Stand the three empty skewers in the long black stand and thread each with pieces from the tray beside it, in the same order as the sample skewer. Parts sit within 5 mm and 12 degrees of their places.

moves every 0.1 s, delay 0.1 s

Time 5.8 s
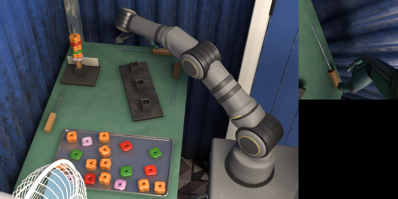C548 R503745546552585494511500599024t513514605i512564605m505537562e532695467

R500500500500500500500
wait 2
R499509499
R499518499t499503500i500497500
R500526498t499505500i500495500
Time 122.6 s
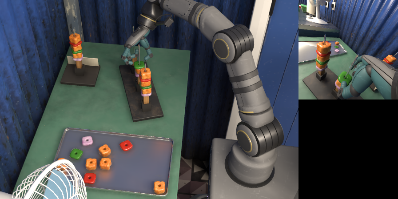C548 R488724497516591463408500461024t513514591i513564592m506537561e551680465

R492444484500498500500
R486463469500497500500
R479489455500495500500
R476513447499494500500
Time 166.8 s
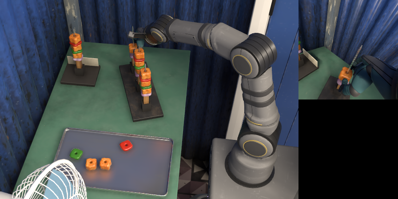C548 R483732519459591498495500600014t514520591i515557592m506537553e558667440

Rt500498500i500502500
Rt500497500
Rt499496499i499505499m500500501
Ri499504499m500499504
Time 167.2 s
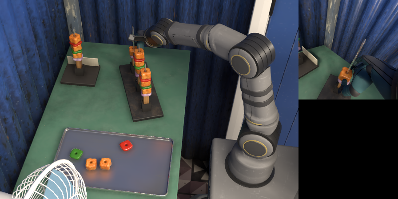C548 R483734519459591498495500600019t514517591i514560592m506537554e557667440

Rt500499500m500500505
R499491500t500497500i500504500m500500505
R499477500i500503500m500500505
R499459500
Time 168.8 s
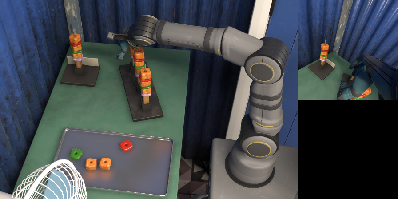C548 R472712491459591501501499600026t513512590i513566591m506537562e565665433

R475531444499503500500
R476531444499503499500
R476531444500503499500
R476531444500503500500
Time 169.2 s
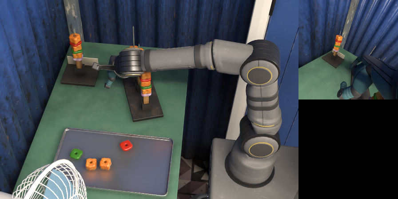C548 R464723472459591502504500600026t513512590i513566591m506537562e560666432

R475531444500503500500
R475531444500503500500
R475530444500503500500
R476532444500503500500
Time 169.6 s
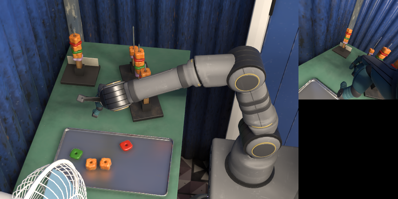C548 R455734451460591504508499600026t513512590i513566591m506537562e547670427

R477534446e463520486
R480536453499502500500
R485535464499502500500
R491529477499502501500
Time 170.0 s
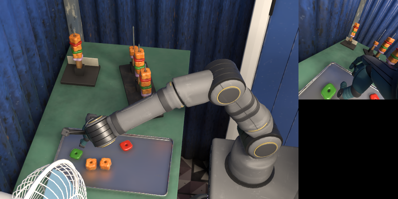C548 R448744435460592505511499599026t513512590i513566591m506537562e538675424

hold
R498507497
R499501501500500500500
hold
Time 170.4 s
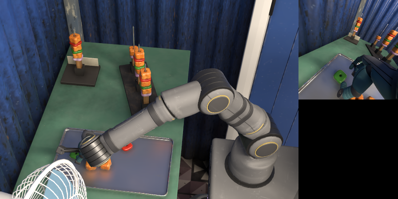C548 R446751429459591505513500599026t513512590i513566591m506537562e533679421

hold
R494506503
R489513505
R488518505
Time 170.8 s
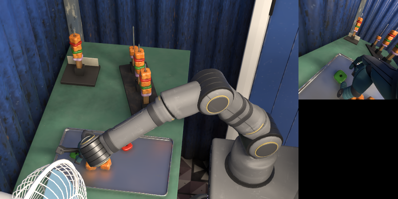C548 R445752430460591505513500599026t513512590i513566591m506537562e533679421

R491517503t500502500i500497500
R495513501t500504500i500495500
R498508501
Rt501503500i501495500
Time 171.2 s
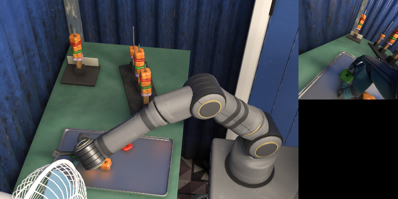C548 R442758431460591505513500599022t513515590i514563591m506537562e528683420

R500502501i500495500
Rt500502500
Rt499499500i500499500
Rt499502500i500498499m500500498
Rt499503500i500497499m500500497
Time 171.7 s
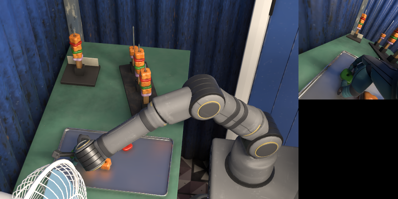C548 R442758431460591505513500599019t514516590i514559591m506537562e528683420

R501494502500501500500t500504500i501495499
R503481506500502500500m500500497
R508467516500505500500
R514460529500510500500t500502499i500497499m500500497
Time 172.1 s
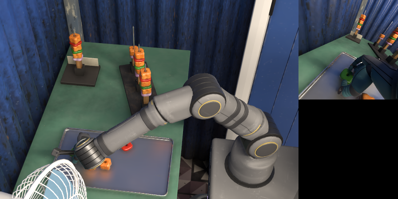C548 R443753432460591506515500599018t514517591i514558591m506537558e530681421

R520460542500514500500t500501499
R523464549500517500500
R525466553500519500500
R525468553500519499500
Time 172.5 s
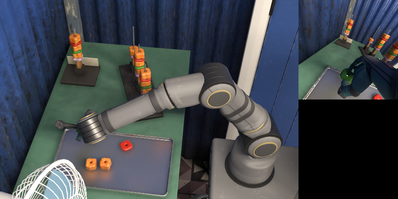C548 R450741447461591513532500595018t514517591i514559591m506537556e536676425

R525468554500519499500
R525468553500519500500m500500501
R525468553500519500500
R525468553500519500500
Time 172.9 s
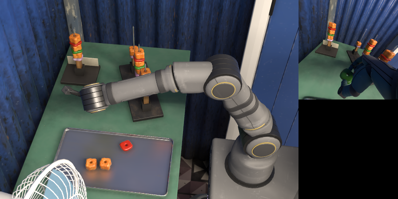C548 R458730465465591521552500586018t514517591i514559591m506537557e540674429

R525469554500519499500
R525468554500519500500
R525468554500519500500
R525468554501519500500
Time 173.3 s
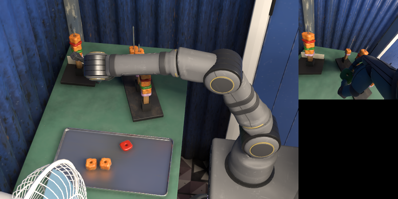C548 R466720483470591527569501572018t514517591i514559591m506537557e540674433

R525469554501519499500
R525470554501519500500
R525472555500519500500
R526476556500520500500
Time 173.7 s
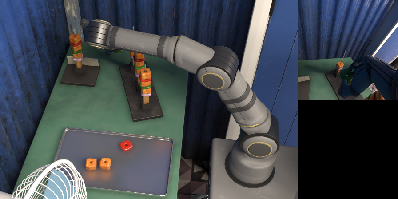C548 R475710501477591533583500556018t514517591i514559591m506537557e537676439

R524483553500518500500
R522491547501516500500
R516497534501511500500t500502499
R509499520t500503499i501496499m500500499
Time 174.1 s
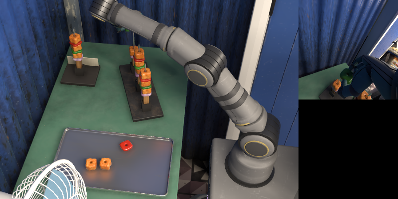C548 R482705517484591537592500539018t514517591i514559591m506537557e531683448

Ri501495499
Rt499501499i500497499
hold
R500500500i500497499m500500501
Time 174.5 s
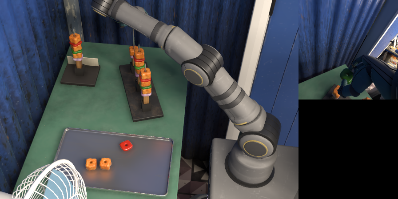C548 R483705519485591538593500537017t514518590i514559592m506537556e530684449

hold
hold
R500503500
R500507500
R500511500
